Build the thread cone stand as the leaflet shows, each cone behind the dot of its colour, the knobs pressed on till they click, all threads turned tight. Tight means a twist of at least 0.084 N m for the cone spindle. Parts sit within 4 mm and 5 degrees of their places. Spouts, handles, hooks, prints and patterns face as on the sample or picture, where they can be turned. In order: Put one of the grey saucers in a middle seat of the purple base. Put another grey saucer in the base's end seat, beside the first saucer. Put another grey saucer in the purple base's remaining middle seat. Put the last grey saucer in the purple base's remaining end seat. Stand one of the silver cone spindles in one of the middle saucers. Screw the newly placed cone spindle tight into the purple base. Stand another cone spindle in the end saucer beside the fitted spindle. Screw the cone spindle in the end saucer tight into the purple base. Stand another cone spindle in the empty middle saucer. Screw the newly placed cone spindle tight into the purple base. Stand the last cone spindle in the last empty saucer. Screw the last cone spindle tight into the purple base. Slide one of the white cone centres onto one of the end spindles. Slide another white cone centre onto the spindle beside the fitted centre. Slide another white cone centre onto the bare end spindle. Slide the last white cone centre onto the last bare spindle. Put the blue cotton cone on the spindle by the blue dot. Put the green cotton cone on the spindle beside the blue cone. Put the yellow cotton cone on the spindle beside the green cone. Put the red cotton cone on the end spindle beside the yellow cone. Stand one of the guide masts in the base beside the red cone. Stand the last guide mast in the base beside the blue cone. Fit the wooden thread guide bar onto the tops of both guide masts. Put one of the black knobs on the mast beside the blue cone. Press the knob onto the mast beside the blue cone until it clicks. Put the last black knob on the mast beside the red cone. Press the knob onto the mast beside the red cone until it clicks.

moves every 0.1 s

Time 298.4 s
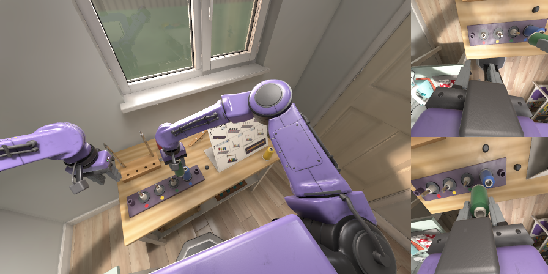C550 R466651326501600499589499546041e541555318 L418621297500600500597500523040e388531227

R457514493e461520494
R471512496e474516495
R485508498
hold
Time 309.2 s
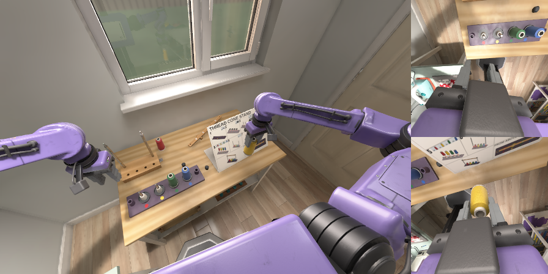C550 R552630344500600500592500538041e616562291 L418621297500600500597500523040e388531227

R457500476e481480516
R470500483e485486512
R484500491e492493506
R493500496
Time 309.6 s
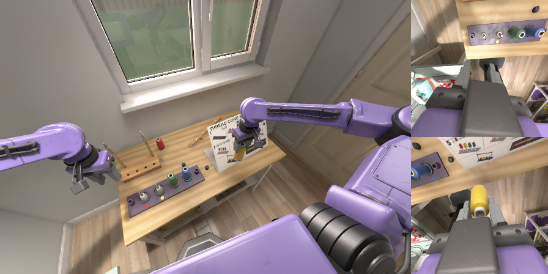C550 R540631338500600500592500538041e611557296 L418621297500600500597500523040e388531227

hold
hold
hold
B500500502
B500500509
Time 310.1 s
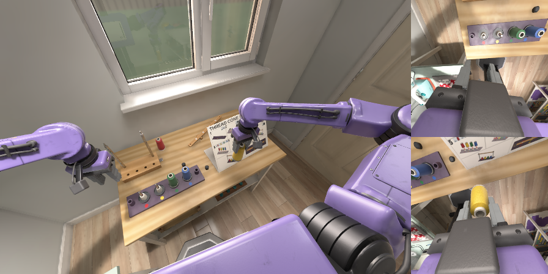C550 R539630337500600500592500538041e610556296 L418621297500600500597500523040e388531227

B500500521
R499499500 L499500499 B500500532
R498499500 B500500542
B500500551
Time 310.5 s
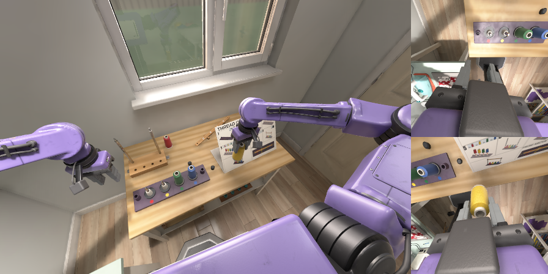C550 R539630337499600500592501538041e610556296 L418620297500600500597500523040e388531226

L499500499 B500500560
R499500500 B500500566
B500500572
L499500499 B500500576
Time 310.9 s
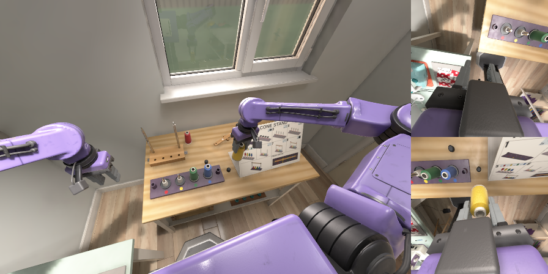C550 R539630337499600500592501538041e610556296 L418620297500600500597500523040e388531226

R499499499 B500500579
R499499499 B500500581
B500500581
B500500580
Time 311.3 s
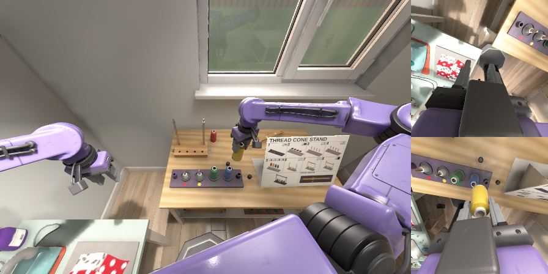C550 R539630337500600500592500538041e610556296 L418621297500600500597500523040e388531226

B500500576
B500500572
B500500566
B500500559
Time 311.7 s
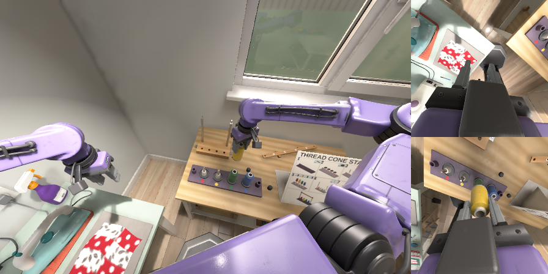C550 R539630337500600500592500538041e608556299 L418621297500600500597500523040e388531223

B500500551
B500500542
B500500532
R502500500 L502500501 B500500521
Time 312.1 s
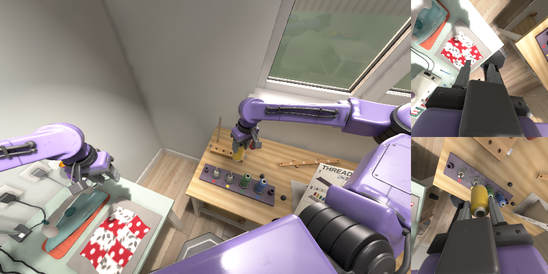C550 R539630337500600500592500538041e610556297 L418621297500600500597500523040e388531226

B500500510
hold
hold
hold
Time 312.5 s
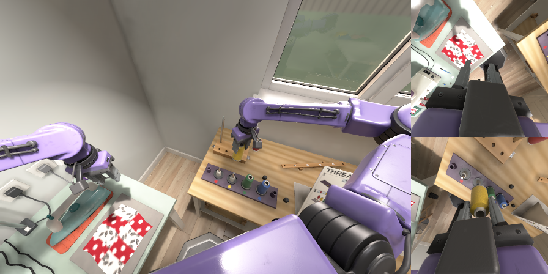C550 R539630337500600500592500538041e610556296 L418621297500600500597500523040e388531227

R500499499
hold
hold
hold
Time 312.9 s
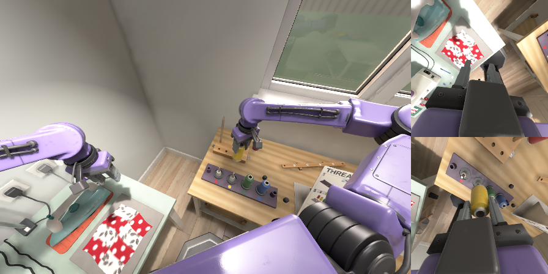C550 R539630337500600500592500538041e610556296 L418621297500600500597500523040e388531227

R500500498500502500500
R500500496500504500500
R500500492500508500500
R500499490500510500500
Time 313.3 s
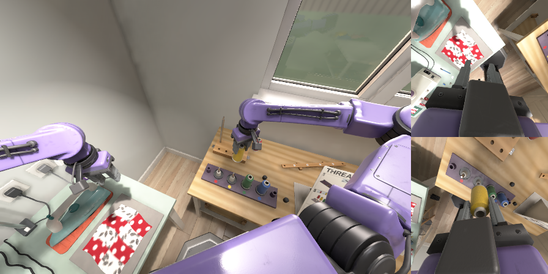C550 R539630336500600500594500533041e611556296 L418621297500600500597500523040e388531227

R500499491500510500500
R500500492500508500500
R500505494500507500500
R499512493500507500500
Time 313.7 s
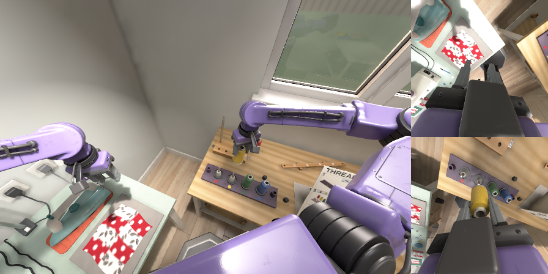C550 R539631333499600500597500523041e612556295 L418621297500600500597500523040e388531227

R499528493500507499500
R500543494500506500500e495510510
R500552495500505500500e494513513
R500552495500505500500e493514514
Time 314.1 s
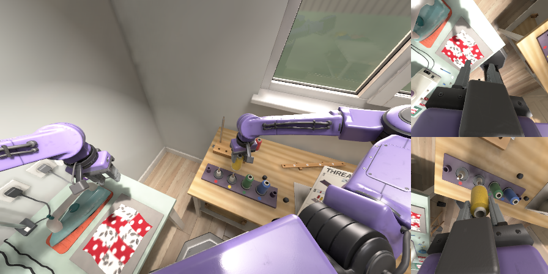C550 R539645331500600500599500516041e610558298 L418621297500600500597500523040e388531227

R500541496
R500529497500503500500
R500515498
hold
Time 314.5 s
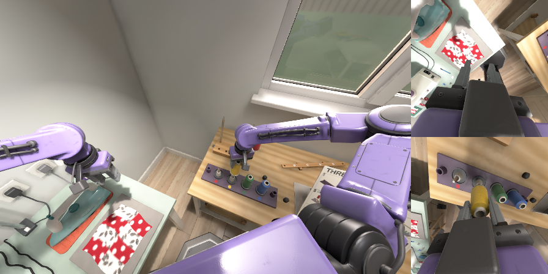C550 R539655330500600500599500513041e608561301 L418621297500600500597500523040e388531227

hold
hold
R500500500
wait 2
R499504500501500500500
R499509500
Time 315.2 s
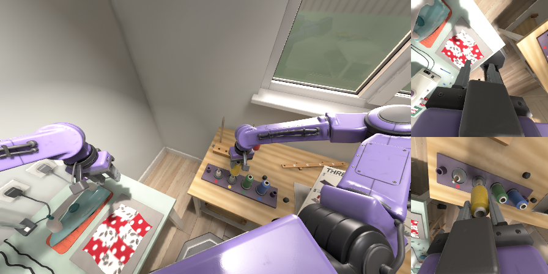C550 R539655330500600500599500513041e608561301 L418621297500600500597500523040e388531227

R499514500
R500516501
R500521500
R500526500
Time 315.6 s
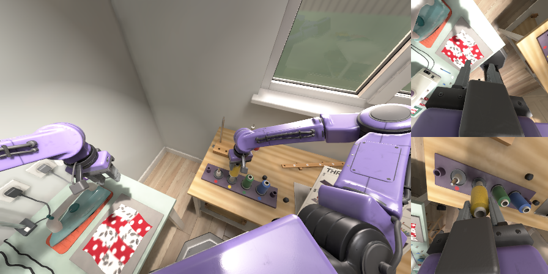C550 R539659330500600501599500513041e606562303 L418621297500600500597500523040e388531227

R500534500e491512512
R500538500
R500537500
R500531500
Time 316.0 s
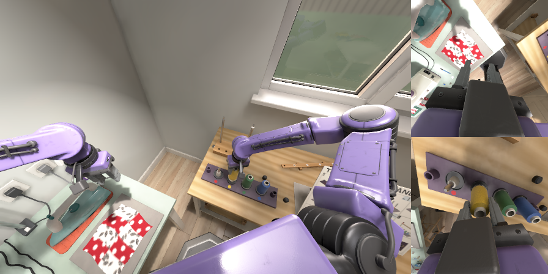C550 R539673330500600500599500513041e601566308 L418621297500600500597500523040e388531227

R500522500
R500515499
hold
R500504499500500501517
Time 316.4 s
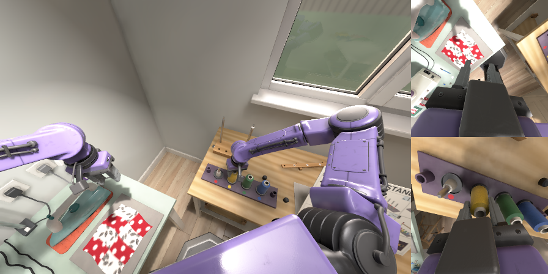C550 R539679330500600501599500513041e599568311 L418621297500600500597500523040e388531227

hold
hold
hold
hold
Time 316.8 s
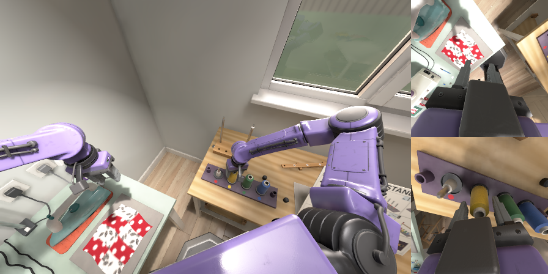C550 R539679330499600500599501513058e599569310 L418621297500600500597500523040e388531227

R500499500
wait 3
R500494500
R500486500
R500473500500500499500e511490490
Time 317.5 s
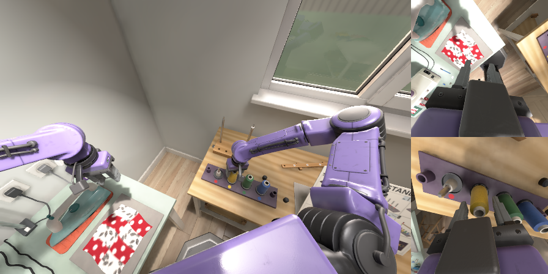C550 R539678330499600500599501513058e600568310 L418621297500600500597500523040e388531227

R503463503
R513462515500501499500
R524468529
R536478540500502500500
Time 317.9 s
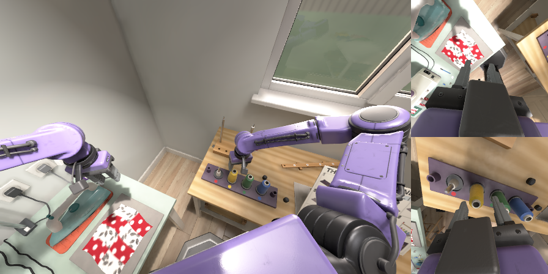C550 R542665335500600501599500512058e606564304 L418620297500600500597500523040e388531227

R543485545500503500508e519507483
R550490543500503500500e520511482
R555492537500503500500e521514480
R560494529e522516477
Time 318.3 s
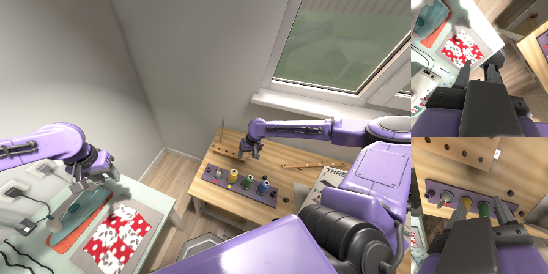C550 R558661349500600500600500509066e613567297 L418621297500600500597500523040e388531226

R563497523500502499500e521517476
R563499524500503499500
R559500530500503499500
R548501542500503499500
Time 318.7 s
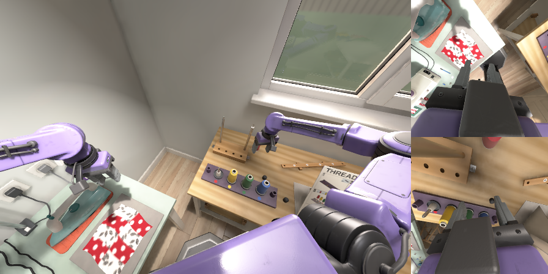C550 R578661358500600500600500506066e618572291 L418621297500600500597500523040e388531227

R535500553500503499500
R520500563
R509502566501502499500
R501511559501502500500
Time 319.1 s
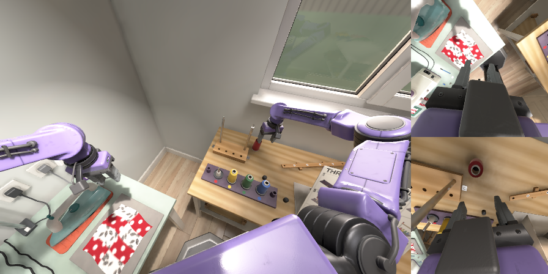C550 R588661373500600499600500504066e607569304 L418621297500600500597500523040e388531227

R498522547
R497526529
R498524515e482521513
R499515505
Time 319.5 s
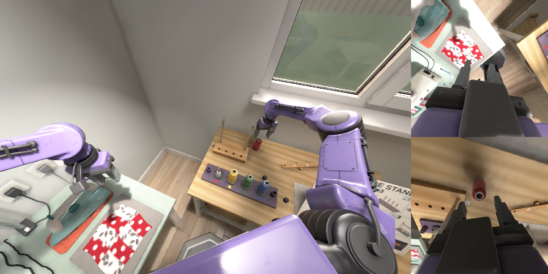C550 R588668388500600499600500502066e595575313 L418621297500600500597500523040e388531226

hold
R499502500
hold
hold
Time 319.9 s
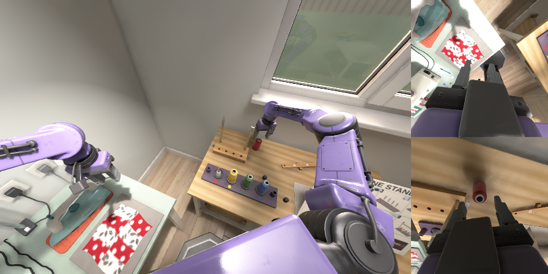C550 R588670389500600500600500502066e594577314 L418620297500600500597500523040e388531227

hold
hold
hold
R500506500
R501513500
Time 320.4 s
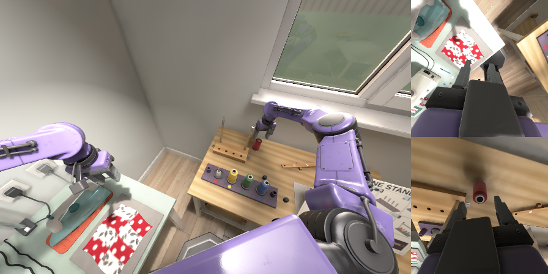C550 R588671389500600500600500502066e594577314 L418620297500600500597500523040e388531227

R501526500
R500535500
R500535500
R500527500
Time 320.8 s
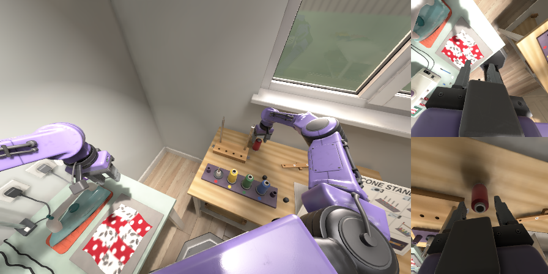C550 R588681389500600500600500502066e591583316 L418620297500600500597500523040e388531226

R500515500
R500507500
hold
hold
hold
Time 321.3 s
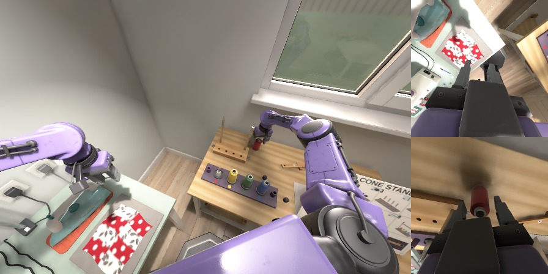C550 R588684389500600500600500502066e589586317 L418620297500600500597500523040e388531227

R500500500500500500470
hold
hold
hold
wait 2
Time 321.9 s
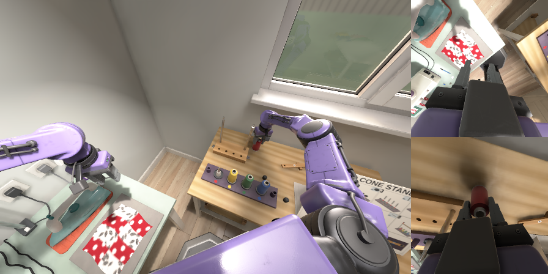C550 R588684389500600500600500502041e589586317 L418620297500600500597500523040e388531227

R500493500
R500485500
R500470500
R500457499
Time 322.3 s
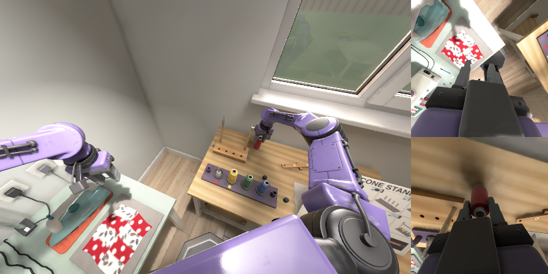C550 R588678389500600500600500502041e591583316 L418620297500600500597500523040e388531226

R500443498e521468489
R499437496
R495437486
R490444474
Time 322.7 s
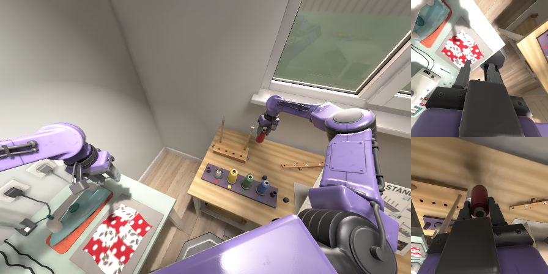C550 R587658387500600501600500502041e598571311 L418621297500600500597500523040e388531227

R483460458499499500500
R477476446499498500500e538488463
R469489441499497500500e535499464
R463496442499497500500e528505470
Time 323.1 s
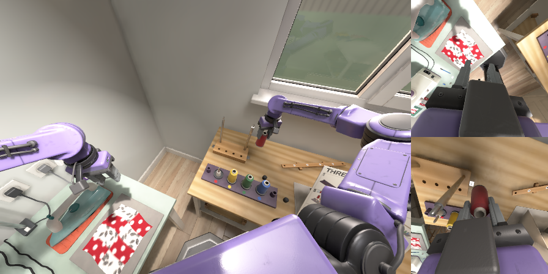C550 R580650370500600501600500504041e611565299 L418621297500600500597500523040e388531227

R455499450499497500500e516504482
R449500459e504496494
R450500471499498500500e493491506
R456500481
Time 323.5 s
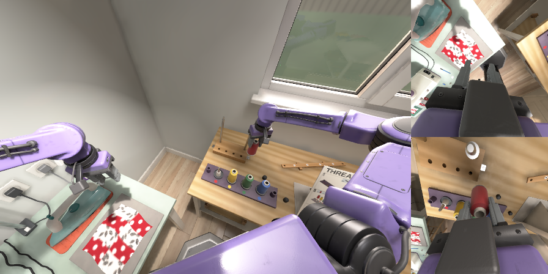C550 R564650357501600500600499507041e614565296 L418621297500600500597500523040e388531227

R469500490
R479501495500499501500
R479501496500499501500
R471501494
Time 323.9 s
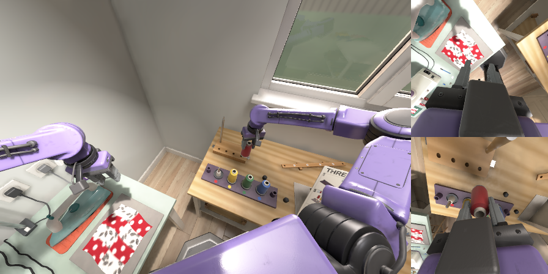C550 R555650355500600500600500508041e610562299 L418621297500600500597500523040e388531227

R458501490500498500500
R446503484500498500500e470487522
R440505477500497500500e466488523
R439508472e463490523
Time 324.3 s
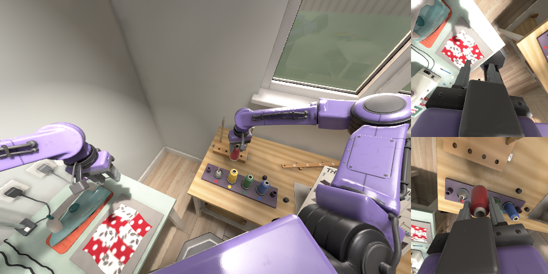C550 R538651349501600500599499510041e600557306 L418621297500600500597500523040e388531227

R445509469500497501500e464491520
R452509469e467493517
R464508474500498501500e474495512
R475505481e482497508
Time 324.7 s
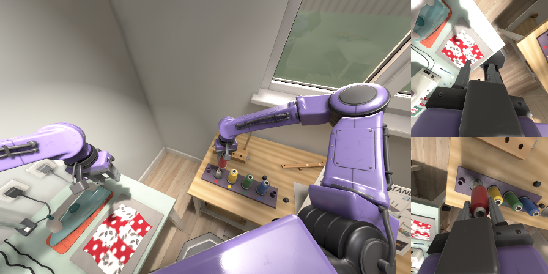C550 R522654340500600500599500513041e589555312 L418621297500600500597500523040e388531227

R487503489
hold
R499500499
hold
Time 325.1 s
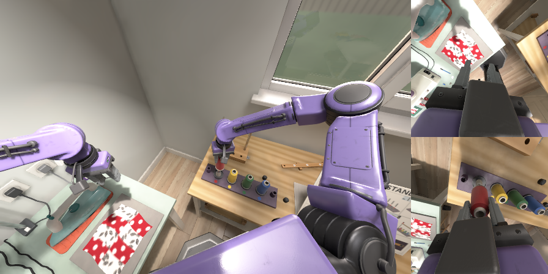C550 R520655338500600500599500513041e586554313 L418621297500600500597500523040e388531227

hold
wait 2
R500504500
R500509501
R499514501
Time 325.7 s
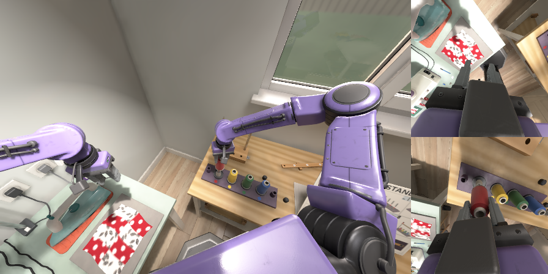C550 R520656338500600500599500513041e586555314 L418621297500600500597500523040e388531227

R499516501
R500521500
R500526500e493513507
R501534499e491519509
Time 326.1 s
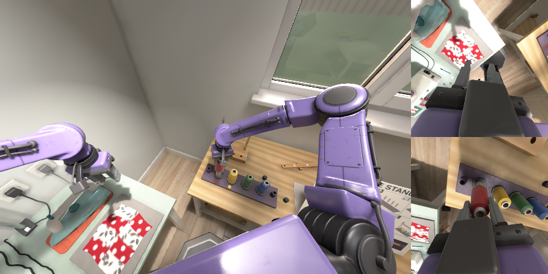C550 R520663338500600500599500513041e583558316 L418621297500600500597500523040e388531227

R500539500e489521510
R500537500e489520509
R500531500e490516507
R500522500e492513505
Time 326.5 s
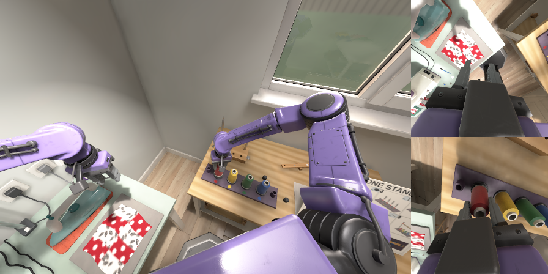C550 R520675338500600500599500513041e579564319 L418621297500600500597500523040e388531226

R500514499e496509503
R500507500
R500503500500500500517
hold
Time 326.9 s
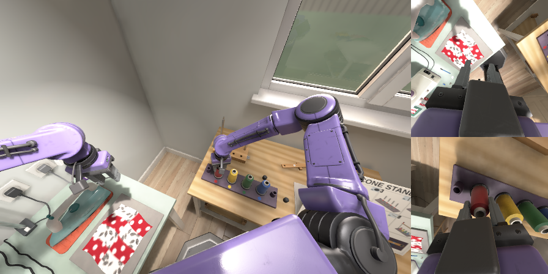C550 R520679338500600500599500513050e578566320 L418620297500600500597500523040e388531227

hold
hold
hold
hold
R500494499
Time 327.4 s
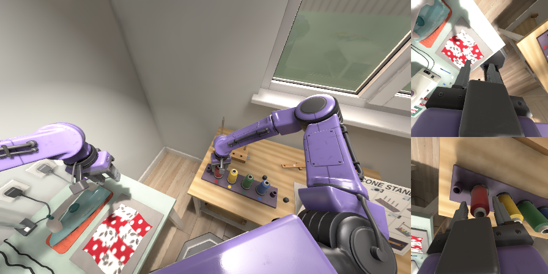C550 R520679338500600500599500513058e578567320 L418621297500600500597500523040e388531227

R500486500
R500473500
R500461502
R501451508e514478489
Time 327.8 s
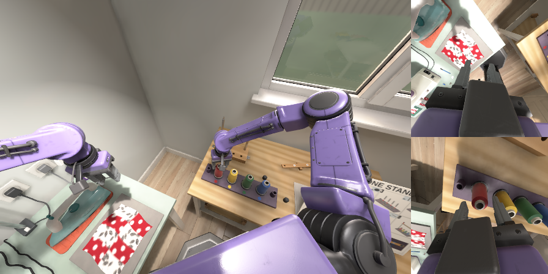C550 R520669339500600500599500513058e580562318 L418621297500600500597500523040e388531227

R502446516e515479488
R503443524e515481488
R504442529500500500478e510482489
R504441532e507483490
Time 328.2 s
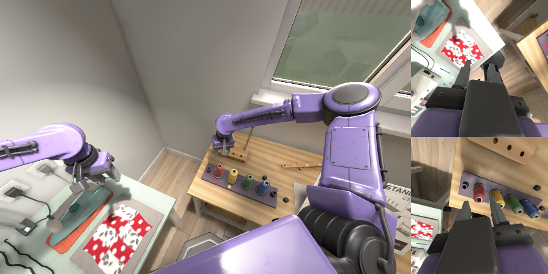C550 R521651347500600500599500513036e586555314 L418621297500600500597500523040e388531227

R504442533e503483491
R504445536e499486494
R505451540e494490498
R505463542e489496503
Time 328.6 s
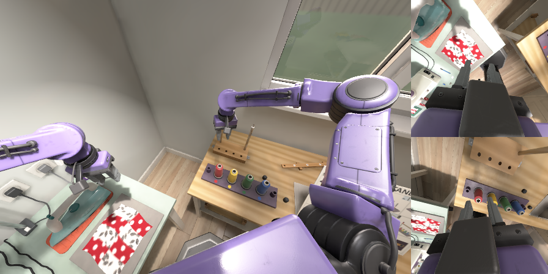C550 R522632359500600500599500513036e586550312 L418621297500600500597500523040e388531227

R505477540e486501507
R503489531
R502496522
R502499520
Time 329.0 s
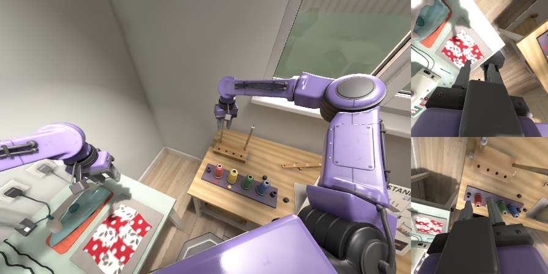C550 R524628369500600500599500513036e582550313 L418621297500600500597500523040e388531226

R504500525
R505500538
R506500550
R506500556e466523517
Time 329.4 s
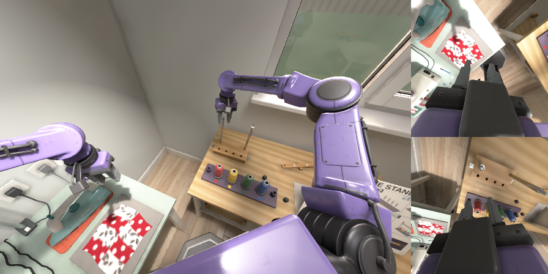C550 R525628383500600500599500513036e576553317 L418621297500600500597500523040e388531227

R506500555e462528517
R505501543
R504500529
R502500515
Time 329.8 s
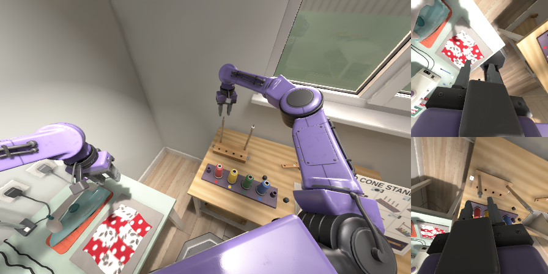C550 R527628396500600499599500513036e565562321 L418621297500600500597500523040e388531226

R501499507
hold
hold
hold
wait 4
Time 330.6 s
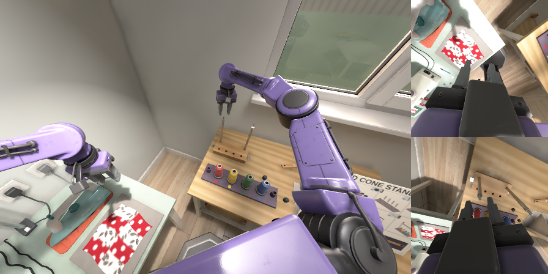C550 R527628397500600500599500513036e563563322 L418621297500600500597500523040e388531227

R501505500
R501512500
R501524499
R501534499
